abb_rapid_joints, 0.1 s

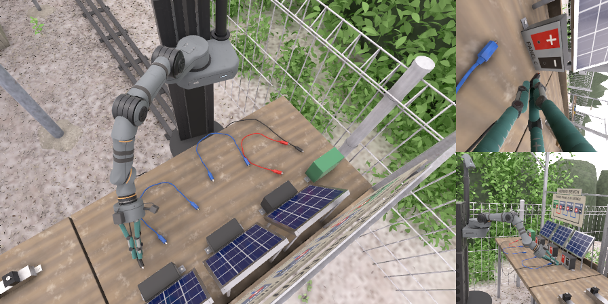R joints 53 -15 73 73 -45 -35 96, 752 -432 55, 82 -13 -55, 53 51 68, 10. Torso joints 803. Base. Camera 964 -211 1093, -43 20 -88, 34 94 4
MoveAbsJ [52.7,-15.3,72.8,73.1,-44.7,-34.6,95.7], vmax, fine, tool0;
g_MoveTo 9.9;
Set_torso [803.4];
Set_base [0.0,0.0,0.0];

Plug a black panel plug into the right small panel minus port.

MoveAbsJ [51.7,-15.1,73.9,70.9,-44.5,-33.5,93.5], vmax, fine, tool0;
g_MoveTo 0.3;
Set_base [-0.1,0.0,0.0];
